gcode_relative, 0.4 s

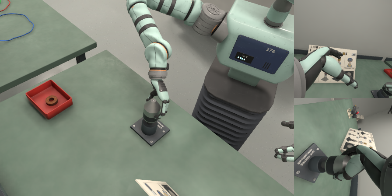R 483 -255 129, 38 -21 -90, 50 87 0, 50, tips 9 6 104, 20 68 105, 4 69 105. L 563 97 348, 0 -84 -55, -100 5 -8, 81, tips 13 10 103, 18 -89 104, 3 -89 105. Base. Camera 993 -79 806, -61 -25 -75, -46 88 8

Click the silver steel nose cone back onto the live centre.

T1 G91 G1 X0.5 Y0.2 Z8.9 A0.0 B0.0 C0.0 S34.8
T2 G91 G1 X-0.1 Y-0.4 Z0.1
